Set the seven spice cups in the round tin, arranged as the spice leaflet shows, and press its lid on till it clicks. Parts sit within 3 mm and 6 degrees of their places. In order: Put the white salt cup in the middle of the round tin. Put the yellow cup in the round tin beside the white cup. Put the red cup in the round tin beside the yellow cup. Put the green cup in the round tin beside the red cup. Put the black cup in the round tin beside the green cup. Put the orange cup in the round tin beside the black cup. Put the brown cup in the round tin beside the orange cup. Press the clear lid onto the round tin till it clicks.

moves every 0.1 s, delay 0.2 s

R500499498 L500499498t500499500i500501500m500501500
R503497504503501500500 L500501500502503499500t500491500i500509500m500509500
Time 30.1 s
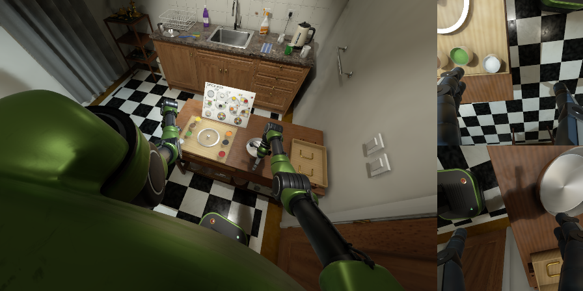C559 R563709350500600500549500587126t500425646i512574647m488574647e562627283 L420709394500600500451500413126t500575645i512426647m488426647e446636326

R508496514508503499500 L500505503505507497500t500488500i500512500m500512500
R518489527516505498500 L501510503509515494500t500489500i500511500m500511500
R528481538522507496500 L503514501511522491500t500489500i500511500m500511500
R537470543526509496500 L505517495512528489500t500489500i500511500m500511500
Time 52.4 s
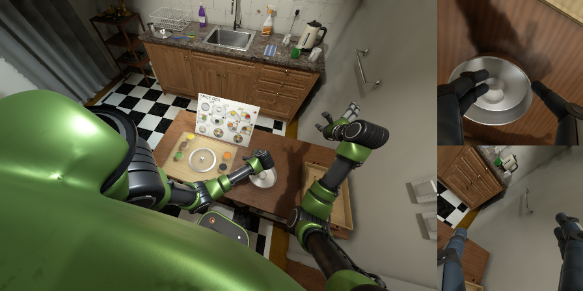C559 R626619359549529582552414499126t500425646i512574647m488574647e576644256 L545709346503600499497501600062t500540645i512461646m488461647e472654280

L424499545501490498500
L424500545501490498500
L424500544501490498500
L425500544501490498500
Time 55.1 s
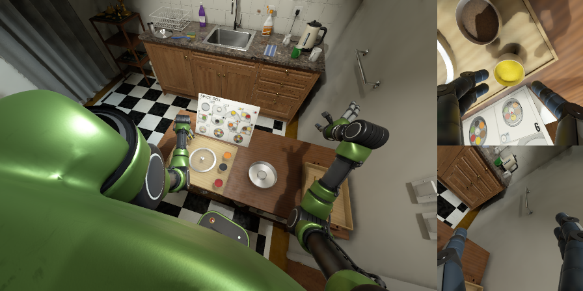C559 R626619359549529582552414499126t500425646i512574647m488574647e576644256 L448713404512599506454500589062t500540645i512461646m488461647e455651299

L500506498
L499513497
L499517498
L499518498
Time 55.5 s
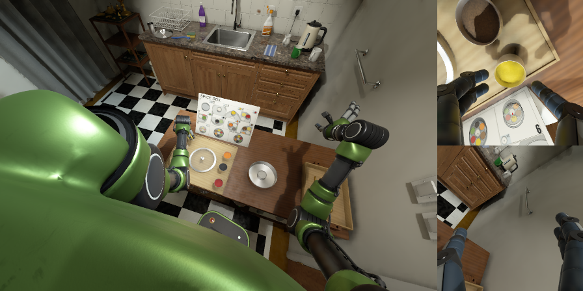C559 R626619359549529582552414499126t500425646i512574647m488574647e576644256 L448716404512599506454500589062t500540645i512461646m488461647e455651299

L500514499
L500508498
hold
hold
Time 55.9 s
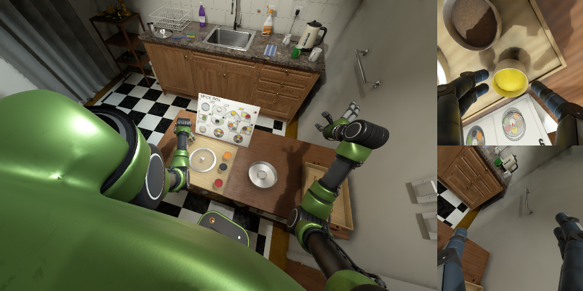C559 R626619359549529582552414499126t500425646i512574647m488574647e576644255 L448721404512599506454500589062t500540645i512461646m488461647e455651300

Lt500496500i500504500m500504500
L500499499t500489500i500511500m500511500
Lt500496500i500503500m500503500
Lt500498500i500502500m500502500
Lt500498500i500501500m500502500
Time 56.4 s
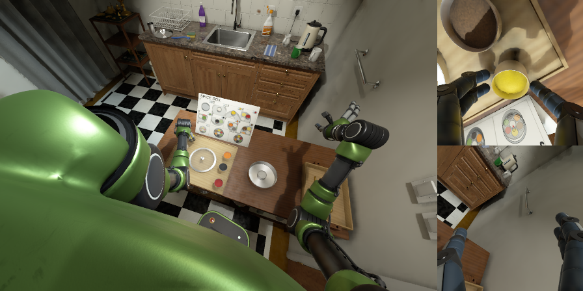C559 R626619359549529582552414499126t500425646i512574647m488574647e576644256 L448721404512599506454500589053t500535645i512466646m488465647e455651300

Lt500494499i500505500m500505499
Lt500490498i500507499m500507499
Li500507499m500507499
Li500508499m500508499
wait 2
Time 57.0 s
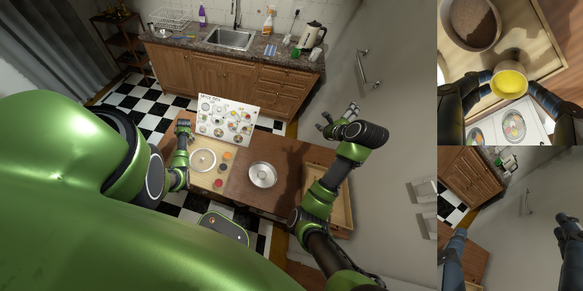C559 R626619359549529582552414499126t500425646i512574647m488574647e576644256 L448721404512599506454500589049t500533645i512467646m488467647e455651300

L500494499
L500488499
L500478499
L500472499
L500471499
L500477499
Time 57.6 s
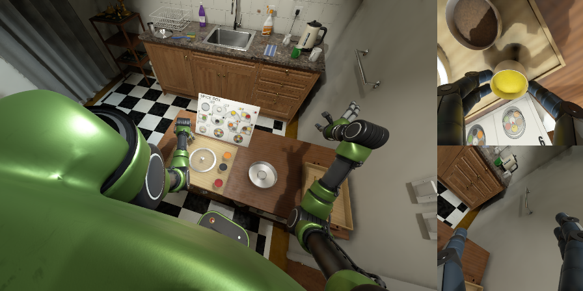C559 R626619359549529582552414499126t500425646i512574647m488574647e576644255 L448717404512599506454500589049t500533645i512467647m488467647e455651299

L500485499
hold
hold
hold
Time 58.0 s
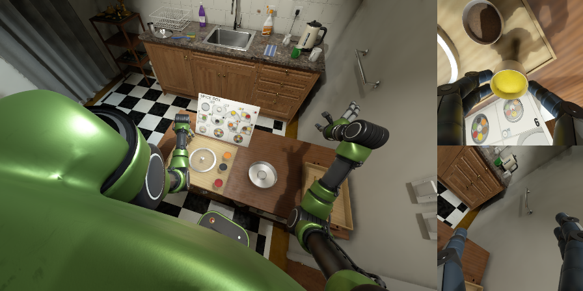C559 R626619359549529582552414499126t500425646i512574647m488574647e576644256 L448710404512599506454500589049t500533645i512467647m488467647e455651298

hold
L505495496
L512491493500499500500
L526487486500497500500
L541484480500495500500
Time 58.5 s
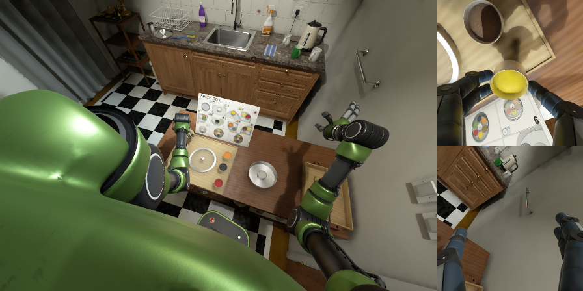C559 R626619359549529582552414499126t500425646i512574647m488574647e576644255 L449709403512599506454500589049t500533645i512467647m488467647e456651298

L557488471500493500500
L569492466500491500500
L576497462500490500500
L578498461500490500500
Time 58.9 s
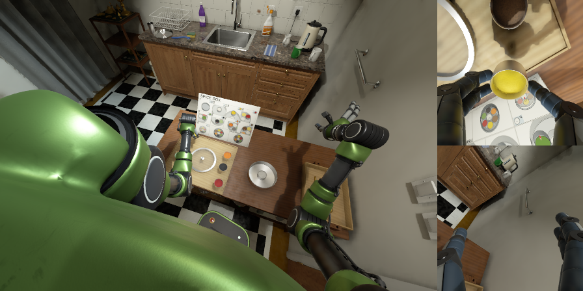C559 R626619359549529582551414499126t500425646i512574647m488574647e576644256 L465705396512599507448500585049t500533645i512467647m488467647e460653290

L579499461500490500500
L579500461500490499500
L579500461499490499500
L579500460499490499500
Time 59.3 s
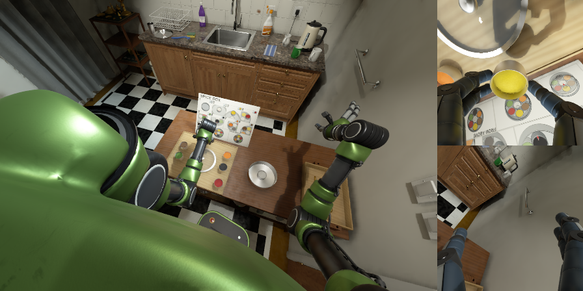C559 R626619359549529582552414499126t500425646i512574647m488574647e576644256 L491705384510599509438499579049t500533645i512467647m488467647e463654285

L579499460499490500500
L580499460499490500500
L580499461499490499500
L580500461499490499500
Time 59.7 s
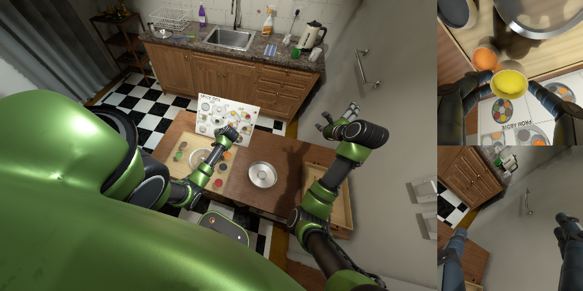C559 R626619359549529582552414499126t500425646i512574647m488574647e576644256 L517705371509599510430500571049t500533645i512467647m488467647e470654285

L579500461499490499500
L579499461499490500500
L578500461499491500500
L575501462499491500500
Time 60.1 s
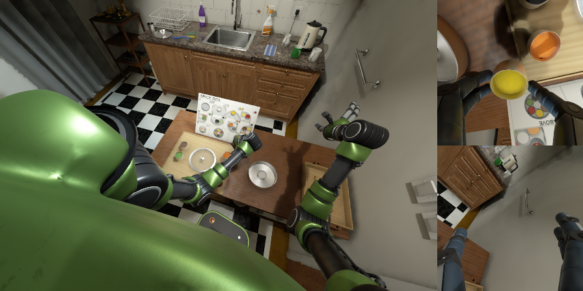C559 R626619359549529582552414499126t500425646i512574647m488574647e576644256 L539705360509599510423500564049t500533645i512467647m488467647e483650289

L567505466499492499500
L558507470499492499500
L543508478
L529506484500496499500
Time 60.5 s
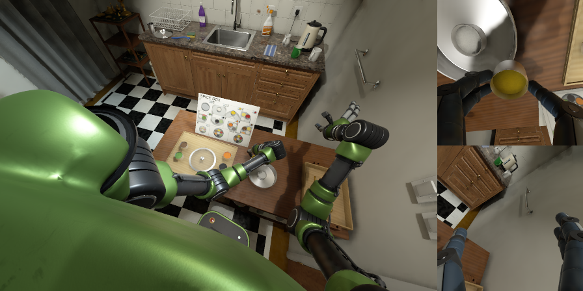C559 R626619359549529582552414499126t500425646i512574647m488574647e575644256 L565707348507599511416500555049t500533645i512467647m488467647e500643292

L515504491
hold
hold
hold
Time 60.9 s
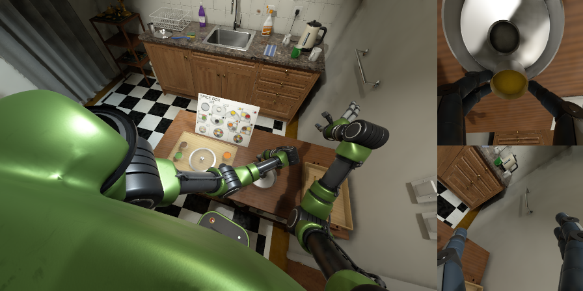C559 R626619359549529582552414499126t500425646i512574647m488574647e575644256 L573709344507599511414500552049t500533645i512467647m488467647e507638292

L499499500
hold
L499501500499500500500
L499504500
L499507501
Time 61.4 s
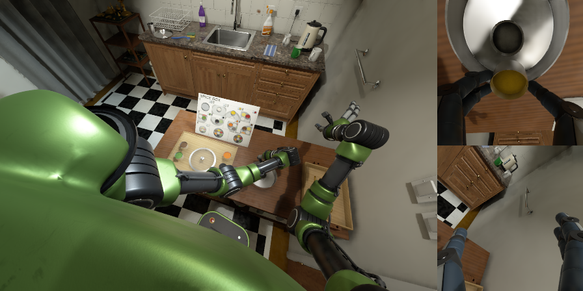C559 R626619359549529582552414499126t500425646i512574647m488574647e575644256 L573709344507599511414501552049t500533645i512467647m488467647e507638293

L499509502
L499511502
L499513501
L498516499
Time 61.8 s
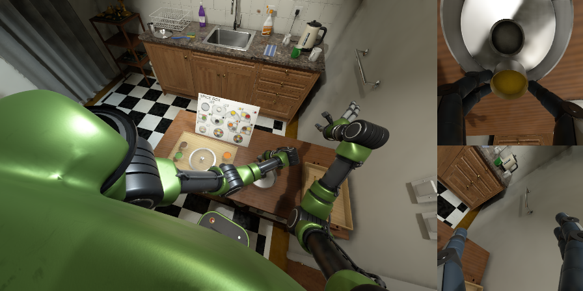C559 R626619359549529582552414499126t500425646i512574647m488574647e575644256 L574713344507599510414501552049t500533645i512467647m488467647e508637294

L498519498
L499520498500500500500
L499518499
L499513499
